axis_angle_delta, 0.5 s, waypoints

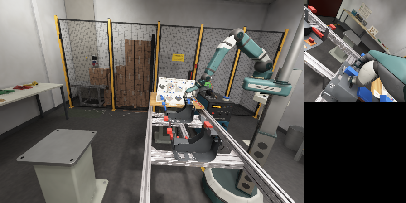R 483 372 171, 0 3 -100, 79 61 2, 20, tips 14 30 124, 20 65 125, 4 65 126. Base. Camera 102 1386 517, 57 -75 -34, -78 -62 5

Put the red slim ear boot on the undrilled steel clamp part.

position: 0.1 0.1 2.8; gripper: 2.5; thumb: 0.0 -0.3 0.0; index: 0.1 0.3 0.0; middle: 0.1 0.2 0.0
base: 0.0 0.0 0.0
